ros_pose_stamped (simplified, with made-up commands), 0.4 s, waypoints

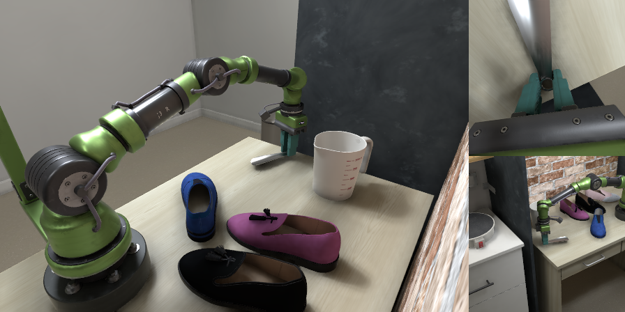R 600 -21 764, 0 0 -100, 33 94 0, 22. Camera -88 -424 1176, 64 60 -48, 67 -74 -3
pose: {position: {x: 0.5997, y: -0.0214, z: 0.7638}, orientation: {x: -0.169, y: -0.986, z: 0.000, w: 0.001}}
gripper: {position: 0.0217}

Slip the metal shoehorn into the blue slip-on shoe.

pose: {position: {x: 0.5425, y: -0.0339, z: 0.8170}, orientation: {x: -0.288, y: -0.957, z: 0.036, w: -0.016}}
gripper: {position: 0.0000}
